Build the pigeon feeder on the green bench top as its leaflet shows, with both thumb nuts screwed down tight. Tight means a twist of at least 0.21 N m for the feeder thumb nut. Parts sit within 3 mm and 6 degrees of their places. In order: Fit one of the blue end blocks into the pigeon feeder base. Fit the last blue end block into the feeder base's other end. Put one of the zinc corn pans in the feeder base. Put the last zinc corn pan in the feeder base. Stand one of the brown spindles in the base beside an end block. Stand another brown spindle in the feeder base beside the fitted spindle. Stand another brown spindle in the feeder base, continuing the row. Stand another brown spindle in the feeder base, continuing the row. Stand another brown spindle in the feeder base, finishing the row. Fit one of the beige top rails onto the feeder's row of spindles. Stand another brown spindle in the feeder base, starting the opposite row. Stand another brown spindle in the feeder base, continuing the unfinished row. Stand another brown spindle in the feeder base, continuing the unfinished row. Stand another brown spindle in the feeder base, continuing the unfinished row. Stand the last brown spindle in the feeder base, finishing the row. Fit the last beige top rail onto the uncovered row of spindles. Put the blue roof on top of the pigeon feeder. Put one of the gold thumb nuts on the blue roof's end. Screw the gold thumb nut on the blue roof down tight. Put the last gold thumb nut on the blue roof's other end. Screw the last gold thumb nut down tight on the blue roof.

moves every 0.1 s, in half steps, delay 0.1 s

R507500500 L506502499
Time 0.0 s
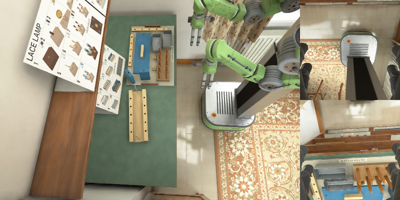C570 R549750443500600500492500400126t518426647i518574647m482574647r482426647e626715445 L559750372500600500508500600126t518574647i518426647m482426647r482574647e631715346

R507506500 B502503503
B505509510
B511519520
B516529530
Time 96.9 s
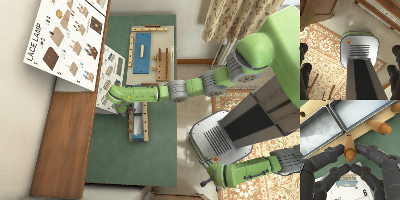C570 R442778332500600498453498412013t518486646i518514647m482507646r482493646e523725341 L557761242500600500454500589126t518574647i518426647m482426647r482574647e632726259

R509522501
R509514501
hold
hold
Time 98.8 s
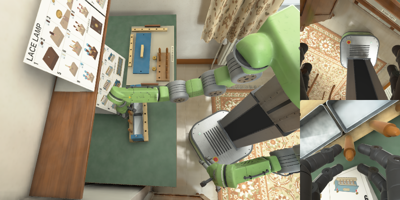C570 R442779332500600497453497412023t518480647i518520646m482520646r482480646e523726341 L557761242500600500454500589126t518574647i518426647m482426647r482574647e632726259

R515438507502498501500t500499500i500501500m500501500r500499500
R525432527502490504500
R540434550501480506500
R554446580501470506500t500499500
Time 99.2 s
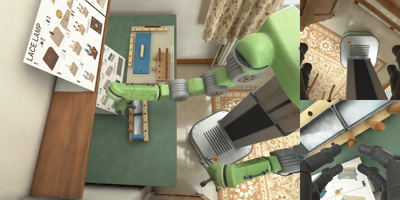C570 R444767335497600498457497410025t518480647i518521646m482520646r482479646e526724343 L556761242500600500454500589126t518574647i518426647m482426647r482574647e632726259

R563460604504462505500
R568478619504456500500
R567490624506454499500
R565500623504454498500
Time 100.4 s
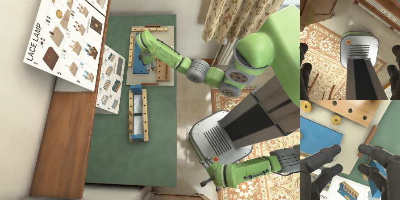C570 R478765402497600500542501409026t518479647i518521646m482521646r482479646e549722367 L557761242500600500454500589126t518574647i518426647m482426647r482574647e631726259

R558528597502462497500e493488534
R546524573502472497500
R533516549503482499500
R519510523503490499500
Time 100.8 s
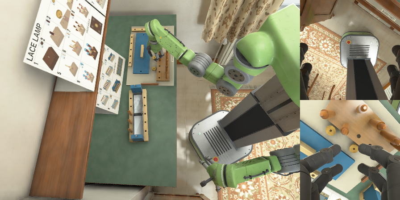C570 R489770421499600499564500423026t518479647i518521646m482521646r482479646e552721375 L557761242500600500454500589126t518574647i518426647m482426647r482574647e631726259

R510504506
hold
hold
R503518499
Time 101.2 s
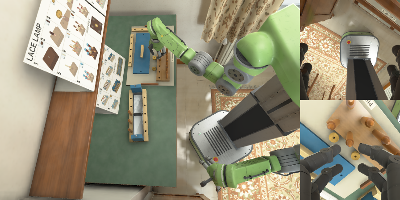C570 R491771424500600500568500426026t518479647i518521646m482521646r482479646e552721376 L557761242500600500454500589126t518574647i518426647m482426647r482574647e631726259

R503538499
R504554498
R504554498
R504546498499502502500
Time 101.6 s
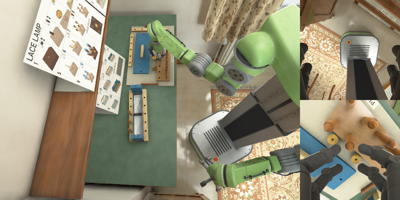C570 R491779424500600500568500426026t518479647i518521646m482521646r482479646e552725375 L557761242500600500454500589126t518574647i518426647m482426647r482574647e631726259

R504532500
R504516500
hold
hold
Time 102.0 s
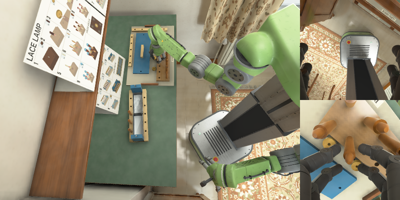C570 R491785424500600500567500426026t518479647i518521646m482521646r482479646e553727375 L557761242500600500454500589126t518574647i518426647m482426647r482574647e631726259

R506500499t500503500i500498500m500498500r500502500
Rt500505500i500496500m500496500r500504500
Rt500505500m500496500
Rt500505500i500496500m500496500r500504500
Rt500505500i500496500m500496500r500504500
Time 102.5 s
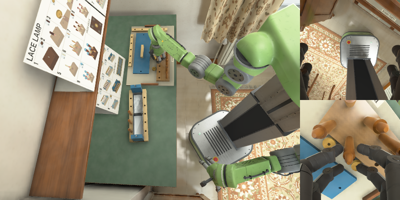C570 R491785424499600500567500426019t518483647i518518646m482518646r482482646e553728375 L557761242500600500454500589126t518574647i518426647m482426647r482574647e631726259

Rt500505500i500496500m500496500r500504500
Rt501500500i500501500m500495500r500504500
Rt500499500m500495500r500504500
Rm500495500r500504500
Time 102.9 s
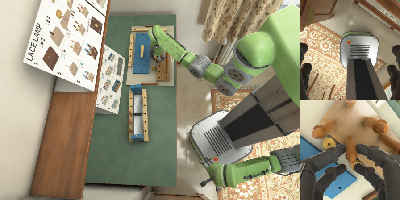C570 R491785424499600500567500426014t519487647i518516647m482513646r482486646e553728375 L557761242500600500454500589126t518574647i518426647m482426647r482574647e631726259

Rm500495500r500504500
Rm500495500r500504500
Rm500495500r500504500
Rr500505500
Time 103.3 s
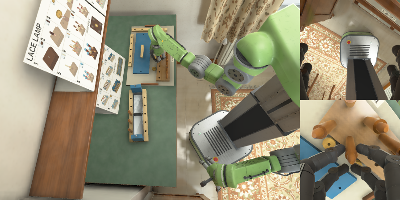C570 R491785424499600500567500426016t518486647i518517646m482507647r482491646e553728375 L557761242500600500454500589126t518574647i518426647m482426647r482574647e631726259

Rt500502499i500498499m500498499r500501499
Rt500503499r500501499
Rt500506500i500496501m500498500r500504500
Rt500501499i500499500m500497499r500503499
